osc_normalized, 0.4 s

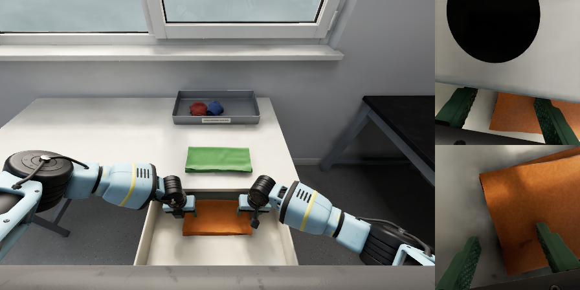R 424 -125 662, 0 10 -99, 0 99 10, 66. L 421 130 660, -1 -9 -100, 0 -100 9, 66. Base. Head 0 48. Camera 156 0 1379, 67 0 -74, 0 -100 0

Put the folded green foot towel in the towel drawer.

[-0.062, 0.001, 0.287, 0.001, -0.004, 0.000, -0.15, -0.064, -0.004, 0.289, 0.000, -0.004, 0.000, -0.15, 0.000, 0.000, 0.000, 0.000, 0.000]
